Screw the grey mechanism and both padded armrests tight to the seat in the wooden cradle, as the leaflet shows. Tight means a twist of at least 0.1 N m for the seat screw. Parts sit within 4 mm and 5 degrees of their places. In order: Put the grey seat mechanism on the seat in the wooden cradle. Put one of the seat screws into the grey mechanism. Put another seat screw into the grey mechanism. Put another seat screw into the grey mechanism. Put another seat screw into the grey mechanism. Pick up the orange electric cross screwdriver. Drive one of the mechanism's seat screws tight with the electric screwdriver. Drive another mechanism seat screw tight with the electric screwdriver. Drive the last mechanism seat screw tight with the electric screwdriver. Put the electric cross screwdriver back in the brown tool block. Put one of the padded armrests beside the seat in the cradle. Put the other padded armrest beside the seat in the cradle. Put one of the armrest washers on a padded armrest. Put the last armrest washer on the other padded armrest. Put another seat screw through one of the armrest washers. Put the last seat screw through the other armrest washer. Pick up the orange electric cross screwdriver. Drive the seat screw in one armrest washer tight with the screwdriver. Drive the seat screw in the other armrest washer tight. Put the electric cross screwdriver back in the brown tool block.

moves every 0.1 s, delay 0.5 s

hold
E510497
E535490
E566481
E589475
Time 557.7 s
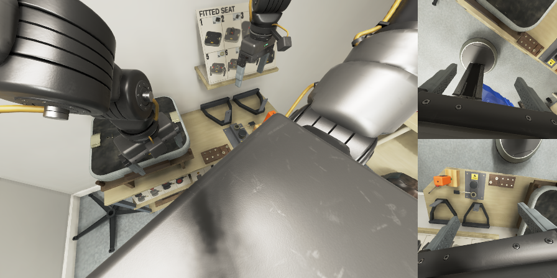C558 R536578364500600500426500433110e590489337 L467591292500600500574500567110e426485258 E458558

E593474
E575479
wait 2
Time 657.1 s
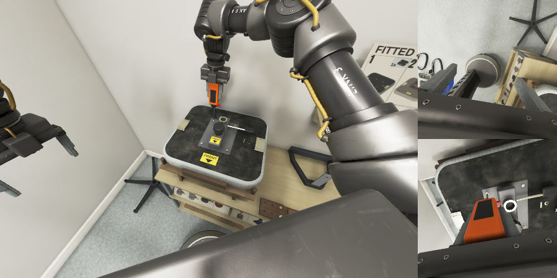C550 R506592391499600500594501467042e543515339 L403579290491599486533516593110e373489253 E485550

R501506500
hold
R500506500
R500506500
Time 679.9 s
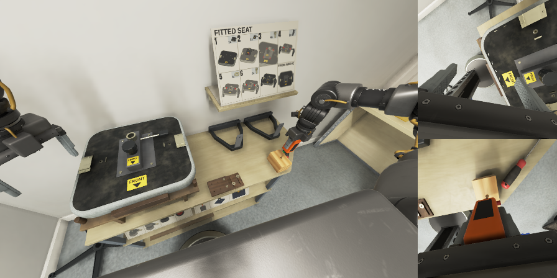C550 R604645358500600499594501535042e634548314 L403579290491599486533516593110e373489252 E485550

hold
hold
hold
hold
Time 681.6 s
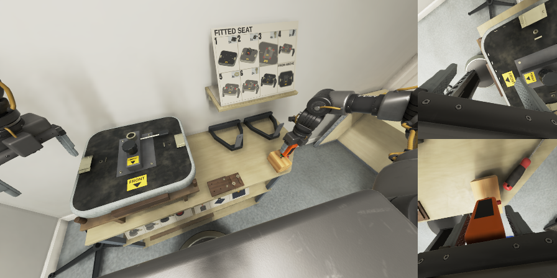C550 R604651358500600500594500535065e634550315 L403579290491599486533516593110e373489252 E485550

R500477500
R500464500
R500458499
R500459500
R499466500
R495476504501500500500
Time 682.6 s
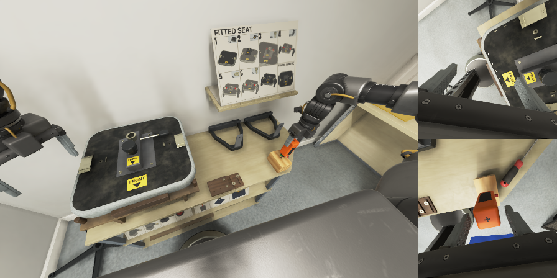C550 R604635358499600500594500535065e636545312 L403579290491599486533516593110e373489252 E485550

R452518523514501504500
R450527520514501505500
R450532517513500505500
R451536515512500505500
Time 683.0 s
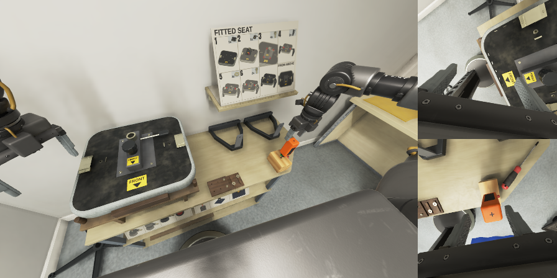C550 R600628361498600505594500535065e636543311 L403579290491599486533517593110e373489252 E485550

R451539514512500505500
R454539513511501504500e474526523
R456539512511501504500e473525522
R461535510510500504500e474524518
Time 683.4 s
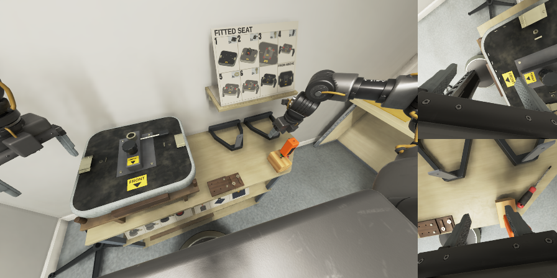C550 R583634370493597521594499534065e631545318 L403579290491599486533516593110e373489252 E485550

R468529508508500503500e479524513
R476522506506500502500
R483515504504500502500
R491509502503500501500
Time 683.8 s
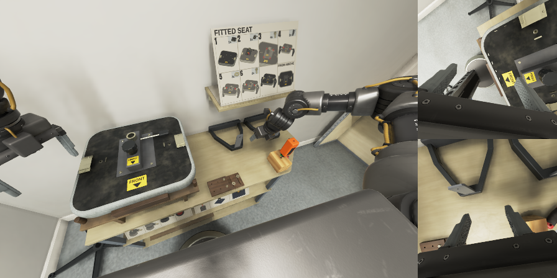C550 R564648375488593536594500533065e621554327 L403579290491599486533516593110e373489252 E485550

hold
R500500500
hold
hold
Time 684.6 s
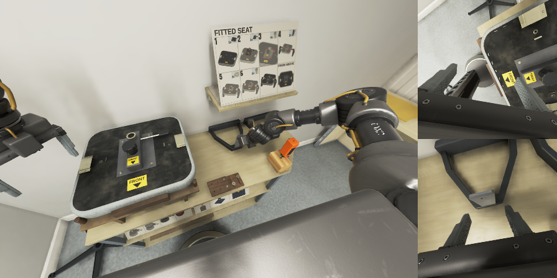C550 R548662379484586547594500533065e610565334 L403579290491599486533516593110e373489252 E485550

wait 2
R498509504
R496519509
R494528514
R494530516499501500500
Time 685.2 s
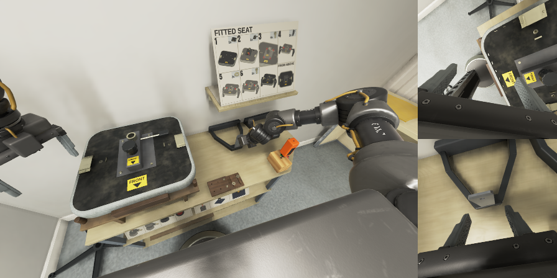C550 R549662380484586548594500533065e611565334 L403579290491599486533516593110e373489252 E485550

R495526514
R495520511
R497515508
R498512506
R499508504
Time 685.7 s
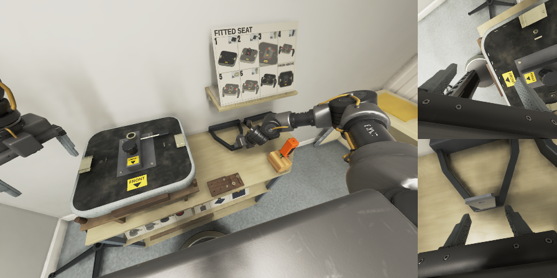C550 R547668383484587547594500533065e607569335 L403579290491599486533516593110e373489253 E485550

hold
hold
R500499499500500500496
hold
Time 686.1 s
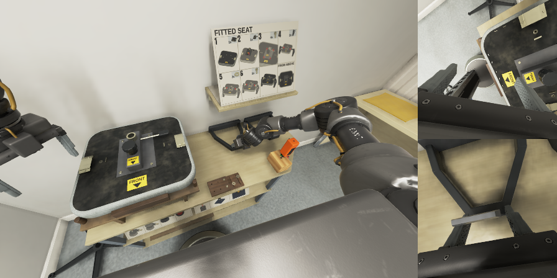C550 R546677388484587547595500532065e601575336 L403579290491599486533516593110e373489252 E485550

R500500500501500500496
R500500500
R500500500500500500496
hold
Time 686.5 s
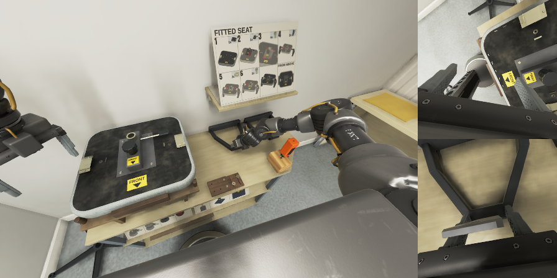C550 R545679389484587547595500532065e600576337 L403579290491599486533516593110e373489252 E485550

R500500500500500500496
hold
R500500499500500500496
hold
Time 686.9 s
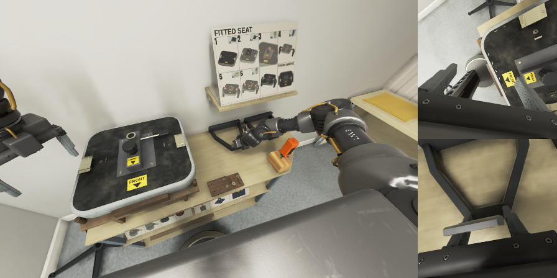C550 R545679389484587548595500532057e600576337 L403579290491599486533516593110e373489252 E485550

R500500500500500500496
hold
R500500500500500500496
hold
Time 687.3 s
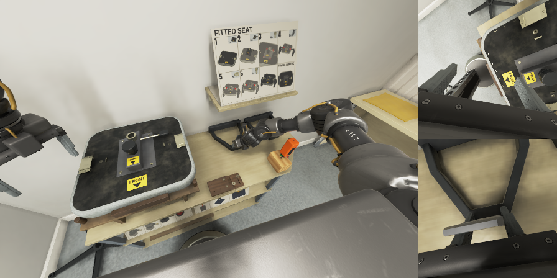C550 R545679389484587547595500532049e600576337 L403579290491599486533516593110e373489252 E485550

hold
hold
R501491497500500500496
R502482494e509484500
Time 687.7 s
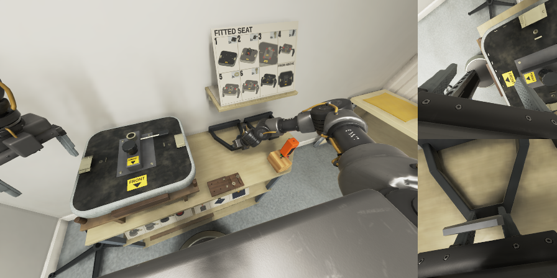C550 R545679389484587547595500532041e600576337 L403579290491599486533516593110e373489252 E485550

R503470492
R504463489
R504460487502500501505
R504458486
R504458487501499501505
R505458487
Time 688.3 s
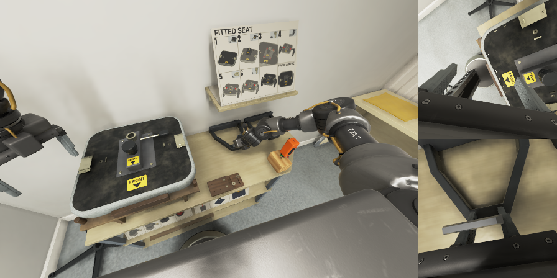C550 R546677387484587546595500532040e601574336 L403579290491599486533517593110e373489252 E485550

R504460487501500500500
R503461486e513476493
R502465487498500500500
R503469488494500498500
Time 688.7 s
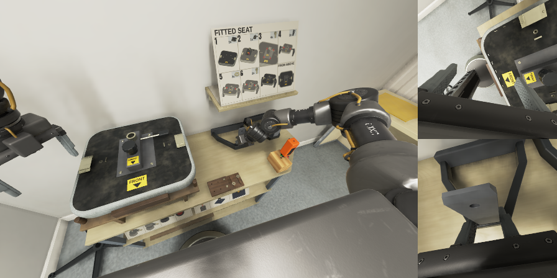C550 R547663382484587546595501532040e608565335 L403579290491599486533517593110e373489252 E485550

R503476491490500497500
R502480493489500496500
R501480495489501496500
R501477496490501496500
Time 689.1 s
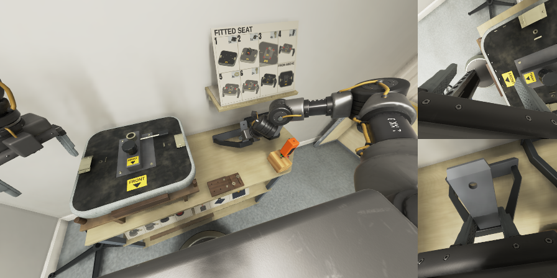C550 R549649378484587546594500533040e614556332 L403579290491599486533517593110e373489252 E485550

R500476497494500498500
R500478497497499499500
R500485498
hold
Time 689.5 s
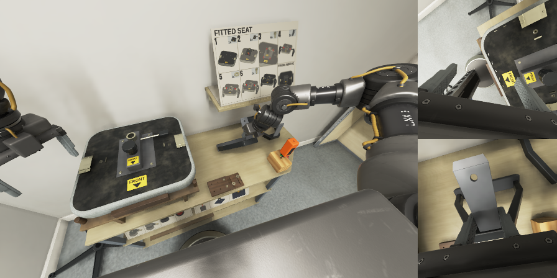C550 R551639373487593536594501533040e613548333 L403579290491599486533517593110e373489252 E485550

hold
hold
hold
hold
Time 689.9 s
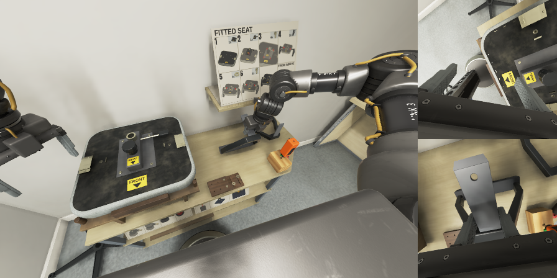C550 R551631372491596526595500533040e611542334 L403579290491599486533517593110e373489252 E485550

hold
R499497499
hold
hold
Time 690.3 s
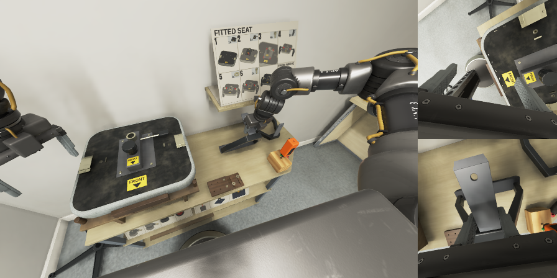C550 R551629372491596525594500533040e610541333 L403579290491599486533517593110e373489252 E485550

hold
R496496495501497500490
R491494491500493499500
R485492486498488499500
R481491484497484499500e490491504
R479490483497482498500e487489505
R477489482498481498500e484488506
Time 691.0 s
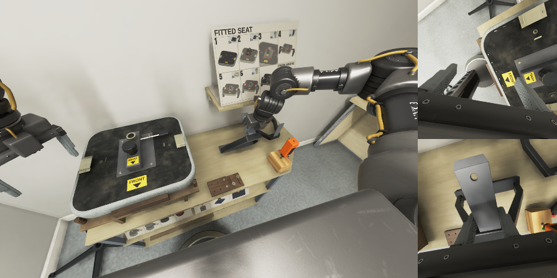C550 R551629372491596525594500533040e610541334 L403579290491599486533517593110e373489252 E485550

R477489483498481498500
R476490484498481498500
R476491486497481496500
R476492489497481496500
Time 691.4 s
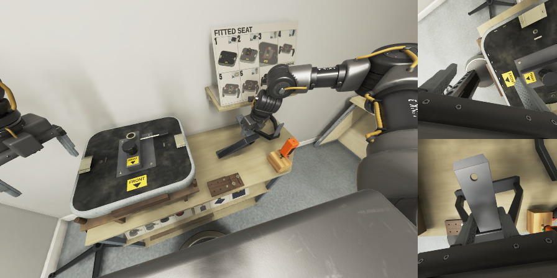C550 R545627367488597520587500549039e608539335 L403579290491599486533517593110e373489252 E485550

R475492492497481496500
R474492494498481496500
R474492496498481495500
R473492498498481495500
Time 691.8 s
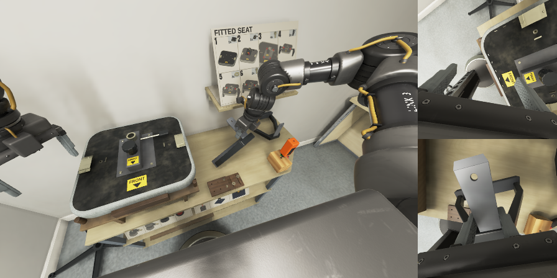C550 R536624360488598513572500570039e601535338 L403579290491599486533517593110e373489252 E485550

R471493500498481495500
R470493502499482495500
R471494503500482494500
R471495504500482493500
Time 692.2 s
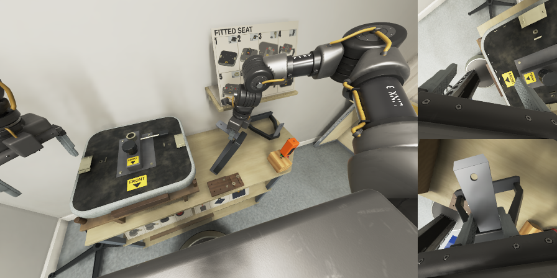C550 R526621357492600505551499586039e590532341 L403579290491599486533517593110e373489252 E485550

R472498505500482493500e450493499
R473501506500482494500e451494497
R476503507500482495500
R480505507501483495500
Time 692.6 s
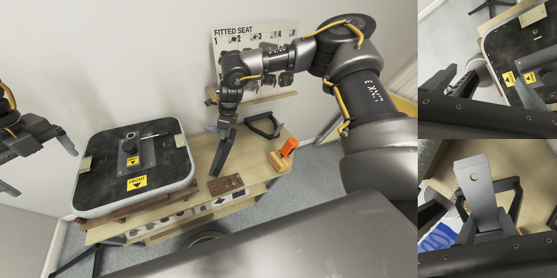C550 R515620358499600501527499596039e574529344 L403579290491599486533517593110e373489252 E485550

R483508506501485495500
R485511506502486495500
R487512506501487496500
R489512506501488497500
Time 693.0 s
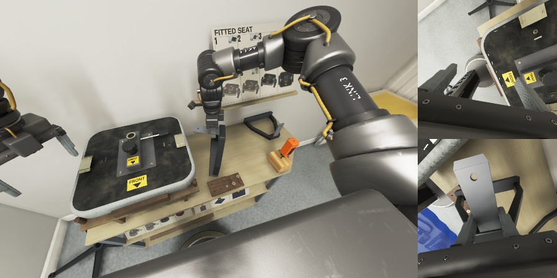C550 R504620360507600501502499600039e555526344 L403579290491599486533517593110e373489252 E485550

R492510505501490497500
R496507503501493498500
R498503501
hold
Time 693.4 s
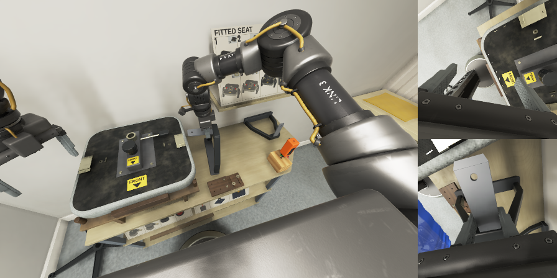C550 R498624363513599504481498598039e542528343 L403579290491599486533517593110e373489252 E485550

R501498500500500499500
hold
hold
hold
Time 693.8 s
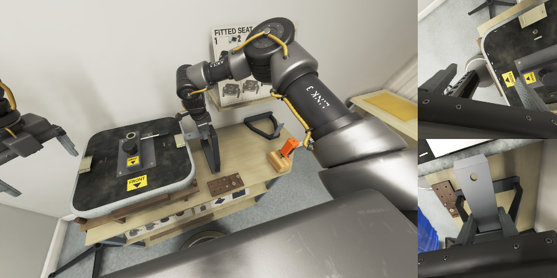C550 R495629364515599507469498595039e536531342 L403579290491599486533517593110e373489252 E485550

R500498499500500498500
R499500499500499498500
R499503498
R498504498500499499500
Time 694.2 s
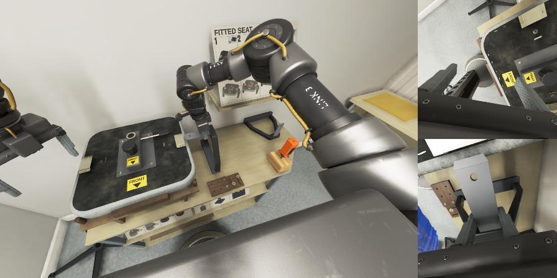C550 R495629365515599506469499595039e535531342 L403579290491599486533517593110e373489252 E485550

R499504498
R497503498
R496501498501499499500
R495499497
R495498497500500499500
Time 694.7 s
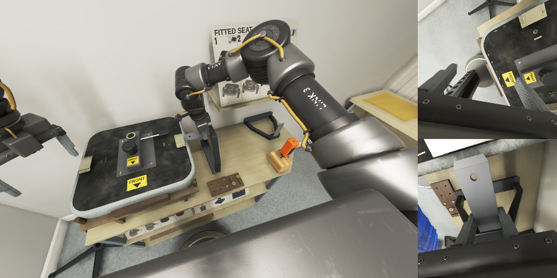C550 R494630365516598507468499595039e534532342 L403579290491599486533516593110e373489252 E485550

R494498497
R494498498
R494498498
R495497497
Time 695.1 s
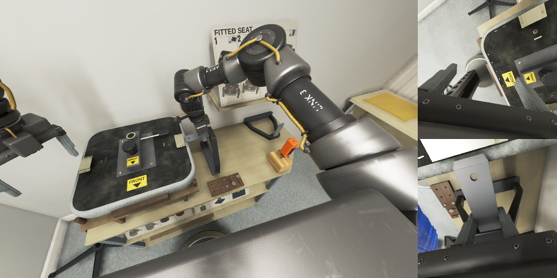C550 R493632364517598506467500594039e532534341 L403579290491599486533517593110e373489252 E485550

R495497497
R496497498
R497498498
hold
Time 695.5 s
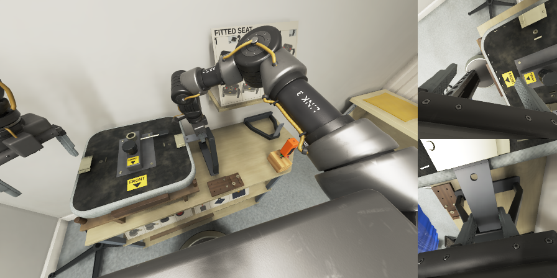C550 R491632363517598506467500594039e530534341 L403579290491599486533517593110e373489252 E485550

hold
hold
R493497495
R486497493
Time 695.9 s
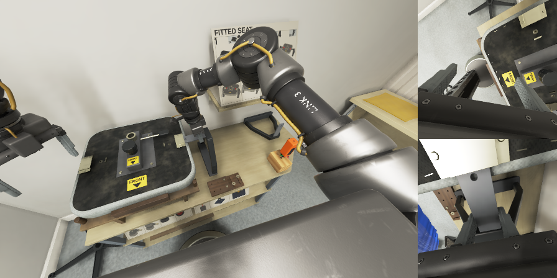C550 R489632363517598506467500594039e528534340 L403579290491599486533517593110e373489252 E485550

R479497490500498500500
R479497490
R480497490
R484499490500499501510
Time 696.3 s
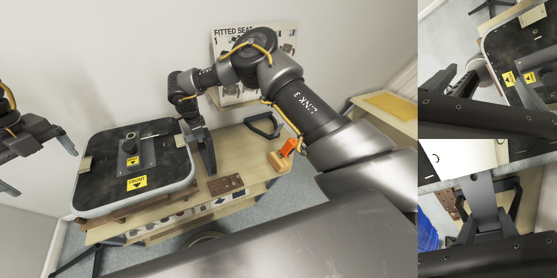C550 R489632363517598506468500595039e528534340 L403579290491599486533517593110e373489252 E485550

R490499492
hold
hold
hold
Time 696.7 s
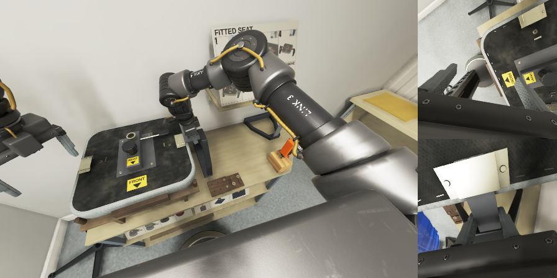C550 R482632360517598506467500595039e523535338 L403579290491599486533517593110e373489252 E485550

hold
hold
hold
hold
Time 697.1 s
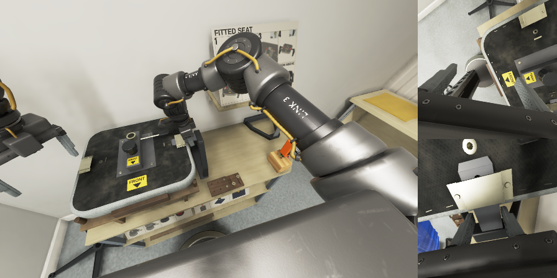C550 R478632358516599506467499594049e519536337 L403579290491599486533516593110e373489252 E485550

hold
hold
R501500501
R501500502
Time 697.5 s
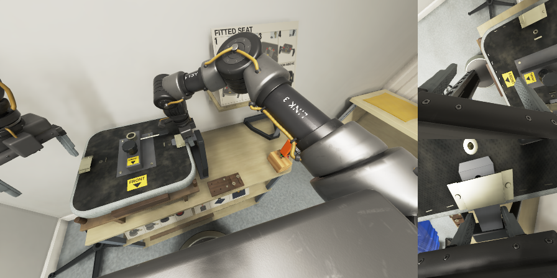C550 R478632358516598506467499594049e519536336 L403579290491599486533517593110e373489252 E485550

R501500501
hold
hold
R500491500
R500483500
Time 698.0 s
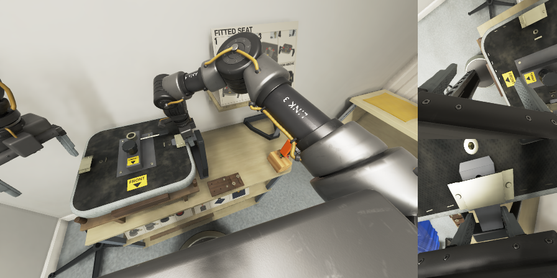C550 R478632358516598506467499594049e519536337 L403579290491599486533516593110e373489252 E485550

R502478501
R506481502499500501500
R514488505498500503500
R521494509498500506500
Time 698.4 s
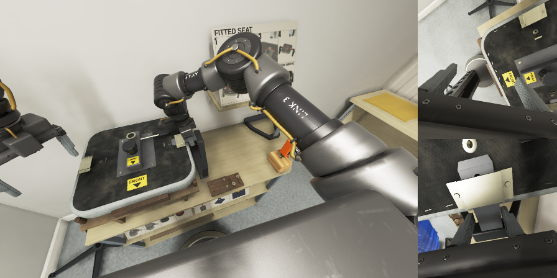C550 R479632359516598506467499594049e519536337 L403579290491599486533516593110e373489252 E485550

R527499512497500507500
R530500512497500508500
R529501511497500507500
R524502509497500507500
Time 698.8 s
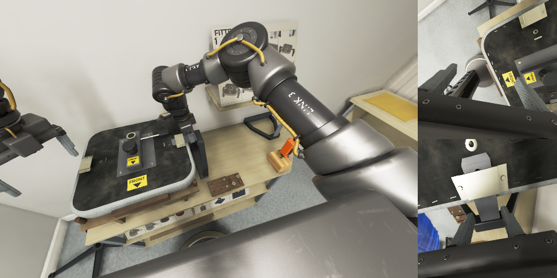C550 R479625359516599506467499594049e522531337 L403579290491599486533516593110e373489253 E485550

R516507506
R509513504499500503500
R502516501
R497515499
